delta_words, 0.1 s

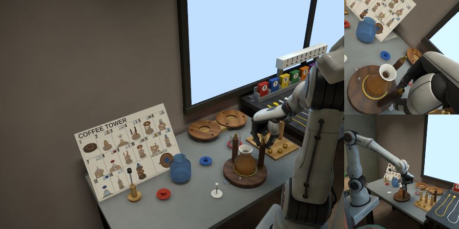R 327 779 1007, -1 100 -1, -75 0 66, 7, tips 18 45 177, 25 83 178, 10 63 98, -14 59 89, -31 57 80. Base. Camera 935, -4 52 85, 100 7 0

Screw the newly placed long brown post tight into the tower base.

R left 1 near 1 tipaway 0 close 7t504499499i497501500m500500499r500500500l500500500 B500500500
